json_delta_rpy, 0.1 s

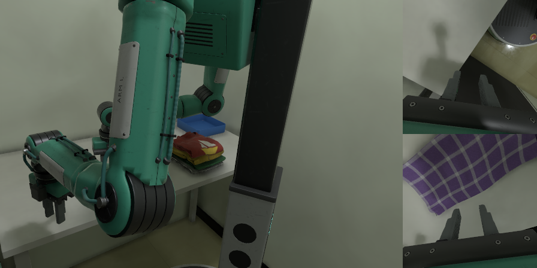R 388 -4 73, 2 2 -100, -69 -72 -2, 34. L 363 265 75, 3 -1 -100, -99 13 -3, 34. Base. Camera -182 719 603, 29 -88 -38, -93 -35 9

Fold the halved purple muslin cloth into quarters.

{"right": {"position": {"x": 3.3, "y": -0.8, "z": 1.1}, "rotation": {"roll": 0.2, "pitch": 0.3, "yaw": 0.5}}, "left": {"position": {"x": 1.2, "y": -2.8, "z": 0.5}, "rotation": {"roll": -0.6, "pitch": 0.2, "yaw": 1.5}}}
